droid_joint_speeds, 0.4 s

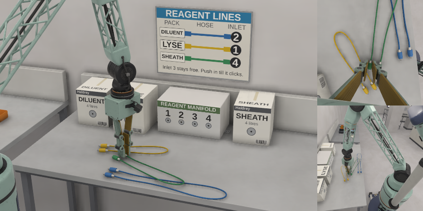R joints -11 40 129 9 12 -109, 602 123 930, -1 3 -100, -93 -36 0, 15. Torso joints 219. Base. Camera -119 -1606 1909, 42 82 -39, 89 -46 -2

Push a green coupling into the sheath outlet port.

[0.05, -0.11, -0.07, -0.10, 0.17, 0.14, 1.00, 0.000, 0.000, 0.000, 0.000]
